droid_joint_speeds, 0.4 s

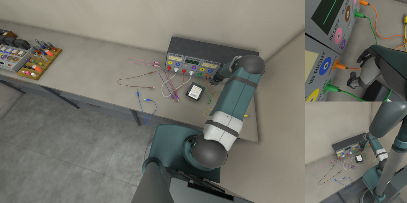R joints 14 67 80 16 98, 687 -128 916, 45 50 -74, -12 -78 -61, 21, tips 16 22 107, 17 72 108, 6 43 74. Torso joints 827. Base. Camera -2 189 1756, 40 11 -91, 26 -96 0

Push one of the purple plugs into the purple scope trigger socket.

[0.05, -0.49, 0.65, -0.27, -0.27, 0.75, 0.000, 0.000, 0.000, 0.000, 0.000, 0.000, 0.000, 0.000, 0.000, 0.000, 0.000, 0.000, 0.000]
